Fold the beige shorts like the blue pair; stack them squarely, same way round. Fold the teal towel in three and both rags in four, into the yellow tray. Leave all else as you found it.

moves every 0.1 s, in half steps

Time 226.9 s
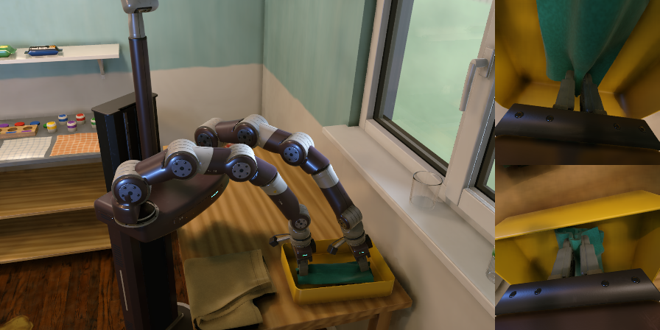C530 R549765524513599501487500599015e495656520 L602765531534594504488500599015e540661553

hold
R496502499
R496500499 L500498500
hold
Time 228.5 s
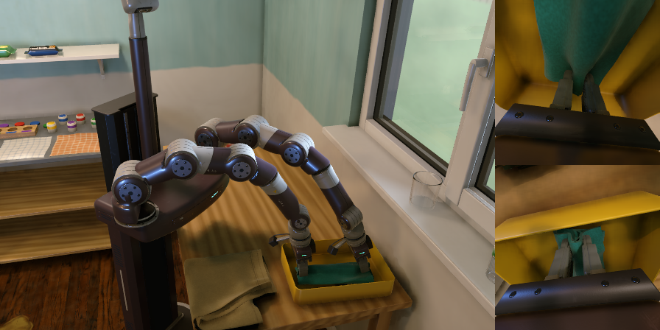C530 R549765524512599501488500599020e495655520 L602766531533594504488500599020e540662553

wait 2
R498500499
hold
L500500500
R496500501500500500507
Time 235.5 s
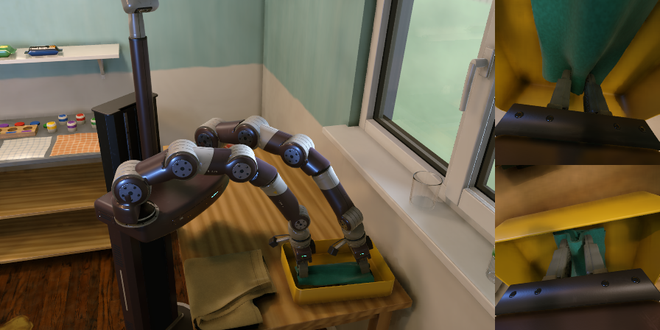C530 R549766524512599501488500599025e495656520 L602766531533594505488499599027e540663553

hold
L498496499500500500500
L498498499
hold
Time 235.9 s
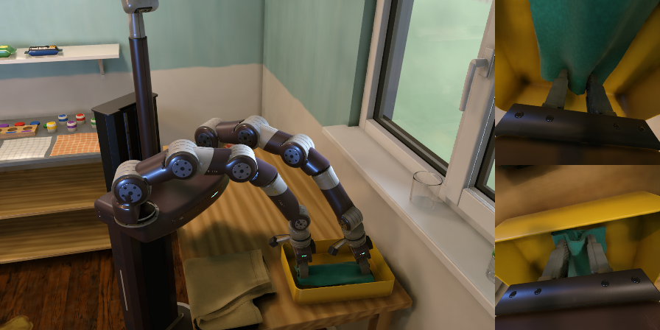C530 R549766524512599501488500599033e495656520 L602766531533594505488499599032e540663553

hold
hold
L498500501
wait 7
L500500500
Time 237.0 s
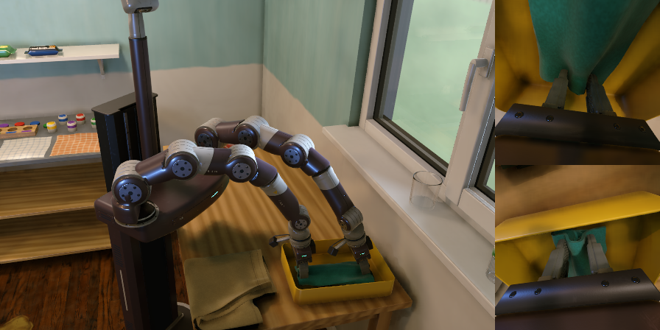C530 R549766524512599501488500599033e495656520 L602767531533594505488499599032e540663553

hold
hold
L496498499
hold
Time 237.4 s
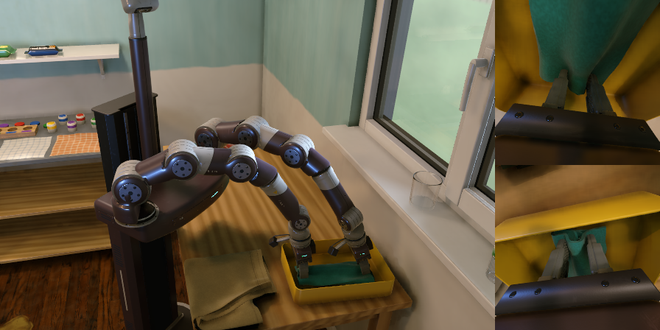C530 R549766524512599501488500599033e495656520 L602767531533594505488500599032e540663553

L498500501
hold
hold
hold
hold
hold
hold
L498500499
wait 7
L498500501
hold
hold
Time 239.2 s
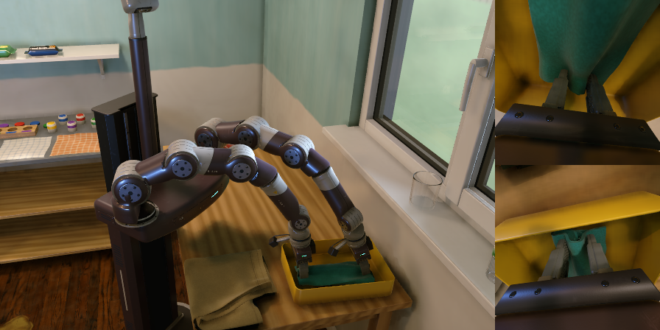C530 R549766524512599501488500599033e495656520 L602767531533594505488500599032e540664553

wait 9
L498498501
hold
hold
R498500499502500499508 L498500501500500500508
hold
L498498499
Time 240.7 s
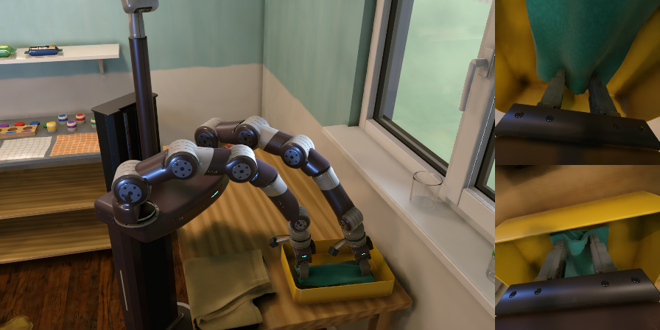C530 R549766524512599502488500599041e495656520 L602767531533594504488500599040e540664553

L496494499
L494490500
L496494499
L499500498
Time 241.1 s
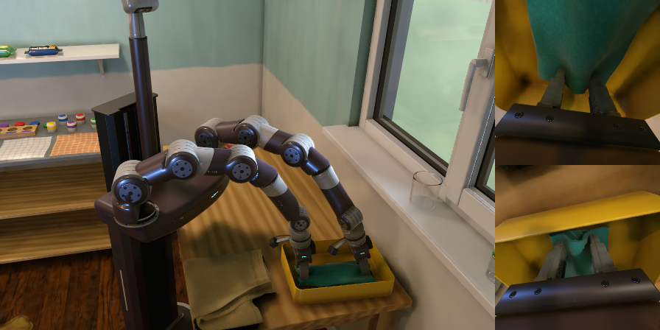C530 R549766524512599502488500599041e495656520 L602766531533594504488500599040e540662553

hold
hold
L498498501
L498500501
hold
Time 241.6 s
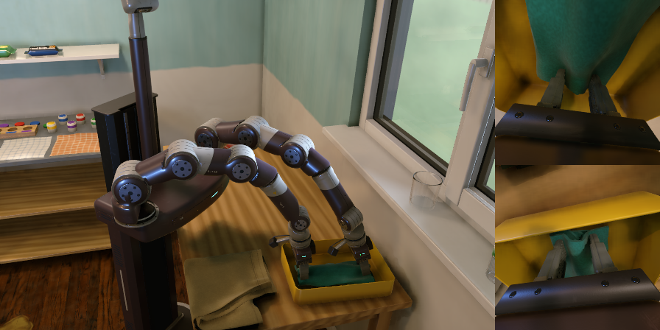C530 R549766524512599502488500599041e495656520 L602767531533594504488500599040e540663553

hold
hold
hold
hold
L498500501
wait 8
L500500500
hold
L498498501
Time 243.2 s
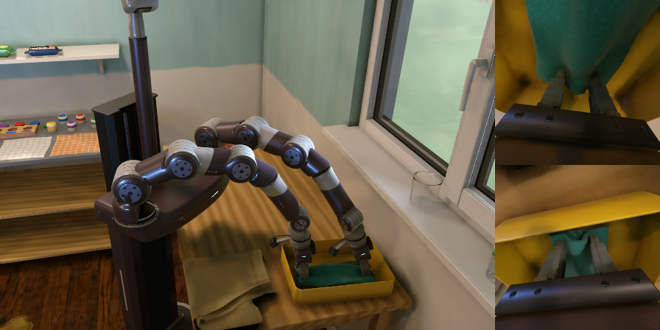C530 R549766524512599502488500599041e495656520 L603767531533594504488500599040e540664553

hold
hold
L498500501
hold
hold
hold
hold
hold
hold
hold
hold
L498500499
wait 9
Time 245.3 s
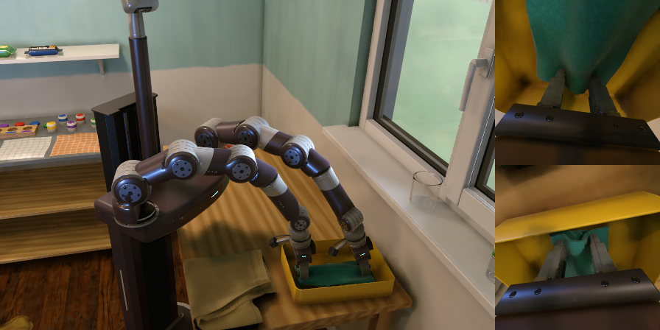C530 R549766524512599502488500599041e495656520 L602767531533594504488500599040e540664553

hold
R498498501500500500508 L498500501500500500508
hold
L498498501
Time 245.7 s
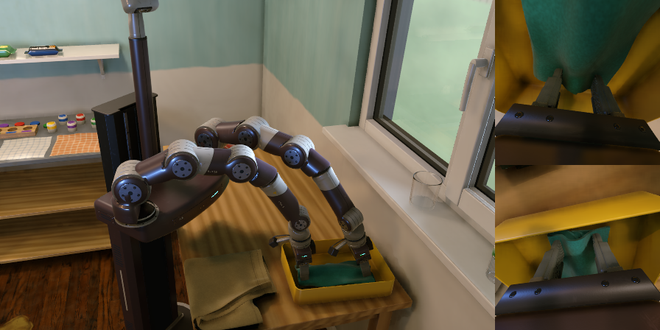C530 R549766524512599502488500599049e495656520 L602767531533594504488500599048e540664553

hold
hold
hold
hold
L498500499
hold
hold
hold
hold
hold
hold
hold
hold
L498500501
hold
hold
hold
L498498501
hold
hold
L498500501
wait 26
R498498499500500500508 L498500499502500499508
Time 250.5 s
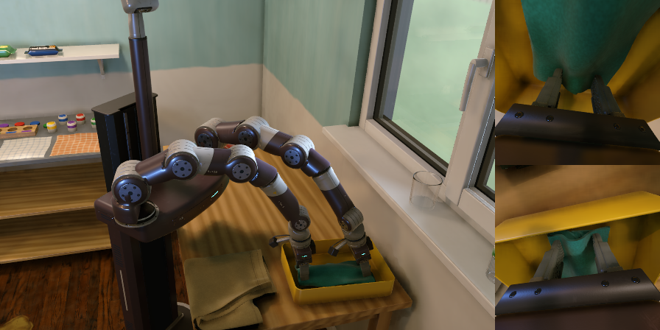C530 R549766524512599502488500599049e495656520 L603767531533594504488500599048e540664553

hold
hold
hold
L498498501
hold
hold
hold
hold
hold
hold
L498500501
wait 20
L500500500
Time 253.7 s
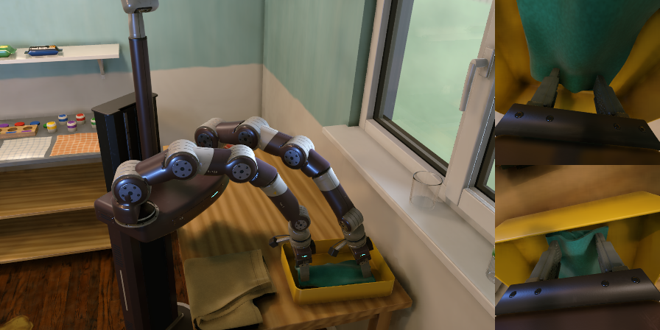C530 R549766524512599502488500599057e495656520 L603767531533594505488499599056e540664553

hold
hold
L498498499
hold
L498500501
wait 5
L498498499
hold
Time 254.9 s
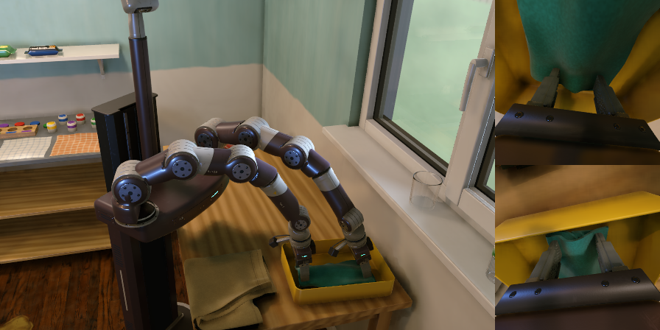C530 R549766524512599502488500599057e495656520 L603768531533594505488499599056e540664553

L498500501
hold
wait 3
R498498501500500500508 L498498501499500498508
hold
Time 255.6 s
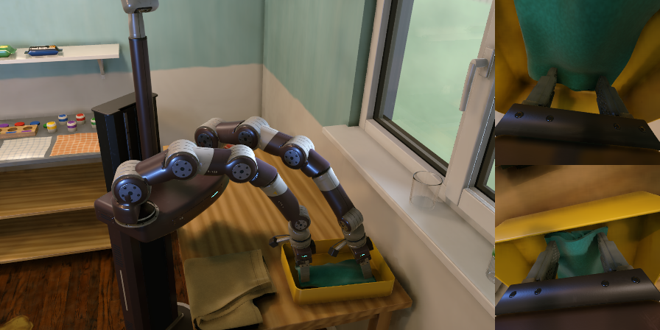C530 R549766524512599502488500599063e495656520 L603767531534594505488500599064e540664553

L498500501500500500500
hold
R498500499500500500508 L498498499500500500508
hold
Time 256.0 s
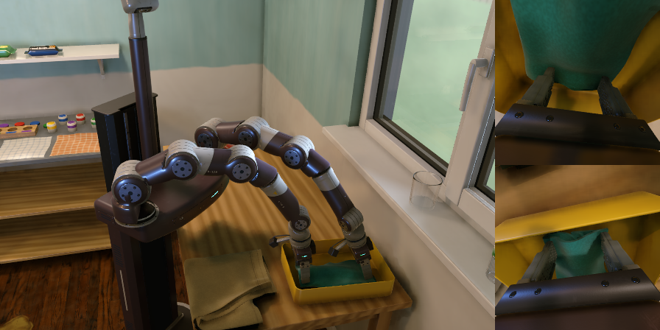C530 R549766524512599502488500599073e495657520 L603767531534594504488500599071e540664553

L498500501
R498500501
hold
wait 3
R498500499
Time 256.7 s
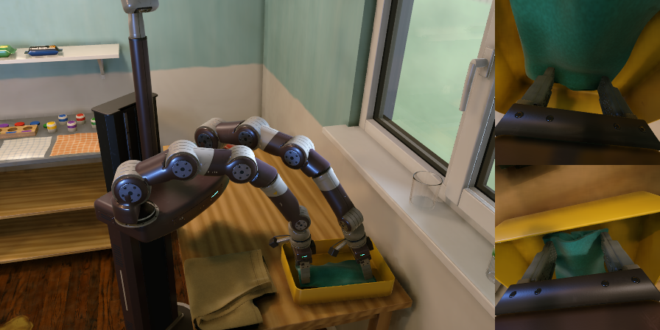C530 R549766525512599502488500599073e495657520 L603768531534594504488500599071e540664553

R498502499 L498500499
R498504499
L498502501
R498502501
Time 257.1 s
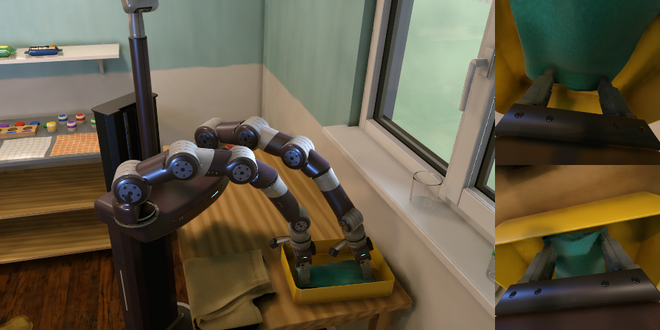C530 R549767524512599502488500599073e495658520 L603768531534594504488500599071e540665553

R498504501 L498500501
hold
R500502500
hold
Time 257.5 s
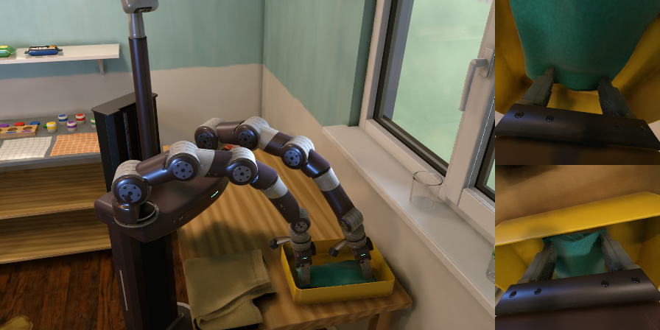C530 R549768524512599501488500599073e495658520 L603768531534594504488500599071e540665553

R498500501500500500504 L498502501502500499505
hold
L498500501
R496494499
